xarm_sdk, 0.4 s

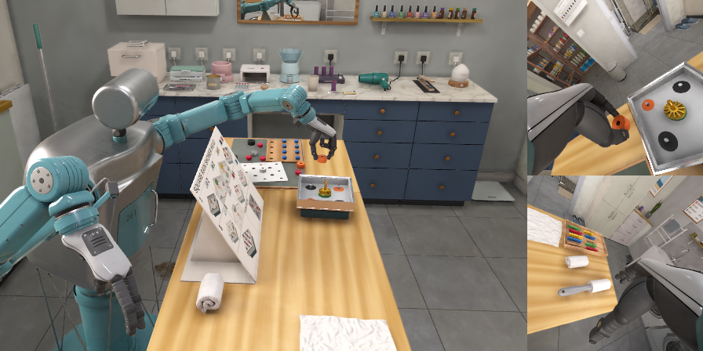R 465 -553 1072, 0 0 -100, 87 -50 0, 96, tips 15 -12 123, 21 106 124, 4 106 125. L 666 365 972, 0 0 -100, -93 -37 0, 16, tips 15 -25 124, 15 -68 125, 6 -45 65. Base. Camera 836 -1047 1588, -23 87 -44, 97 26 1
right.set_servo_cartesian([465.2, -552.6, 1072.4, -179.9, 0.2, 59.9])
right.set_gripper_position(850)
right.move_thumb(15.0, -12.0, 123.1)
right.move_index(21.2, 105.6, 124.3)
right.move_middle(4.0, 106.3, 125.3)
left.set_servo_cartesian([665.6, 365.3, 971.8, 179.8, 0.0, -68.0])
left.set_gripper_position(142)
left.move_thumb(14.9, -25.1, 124.4)
left.move_index(15.0, -67.7, 125.5)
left.move_middle(6.4, -44.6, 64.7)
base.move(0.0, 0.0, 0.0)

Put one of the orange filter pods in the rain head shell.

right.set_servo_cartesian([465.4, -552.6, 1072.1, -179.9, 0.1, 59.9])
left.set_servo_cartesian([704.2, 342.2, 972.4, 180.0, -0.1, -49.9])
left.set_gripper_position(4)
left.move_thumb(15.2, -31.6, 123.2)
left.move_index(15.7, -61.8, 124.2)
left.move_middle(6.4, -44.2, 64.7)
